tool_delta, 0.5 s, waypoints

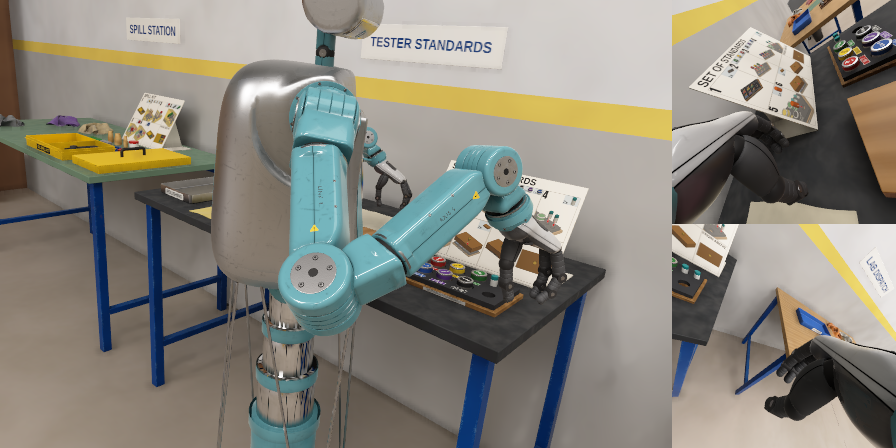R 316 325 750, 0 100 0, 97 0 24, 34, tips 15 23 125, 21 71 126, 4 72 125. L 209 432 1629, 0 100 -1, -98 0 19, 56, tips 15 -11 124, 21 -82 125, 4 -82 125. Base. Camera 548, 2 30 95, 100 -8 0

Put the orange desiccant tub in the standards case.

R500500500500500500501t500500500i500500500m500500500 L387407527500499485501t500500500i500500500m500500500 B500500500
